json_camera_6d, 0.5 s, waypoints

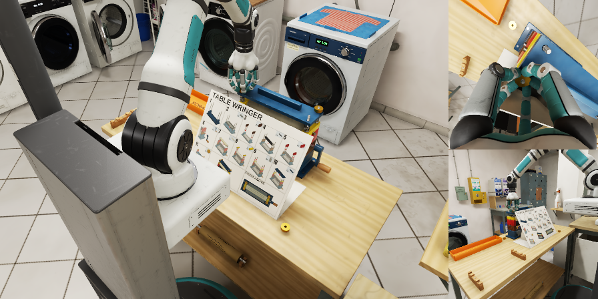R 69 -231 1191, 1 74 67, 47 59 -66, 21, tips 0 -19 145, 14 -11 145, 13 13 145, -5 18 145, -19 -1 146. Base. Camera 879, -1 -75 -67
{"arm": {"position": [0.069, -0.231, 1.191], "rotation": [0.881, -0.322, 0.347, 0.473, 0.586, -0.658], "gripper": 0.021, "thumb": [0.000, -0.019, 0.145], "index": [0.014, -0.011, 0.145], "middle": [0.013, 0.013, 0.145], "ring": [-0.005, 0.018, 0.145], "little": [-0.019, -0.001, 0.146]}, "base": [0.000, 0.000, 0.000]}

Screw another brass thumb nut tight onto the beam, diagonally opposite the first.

{"arm": {"position": [0.068, -0.233, 1.190], "rotation": [0.885, -0.318, 0.341, 0.466, 0.589, -0.661], "gripper": 0.024, "thumb": [0.000, -0.020, 0.145], "index": [0.015, -0.012, 0.145], "middle": [0.015, 0.014, 0.145], "ring": [-0.005, 0.020, 0.145], "little": [-0.021, 0.000, 0.145]}, "base": [0.000, 0.000, 0.000]}
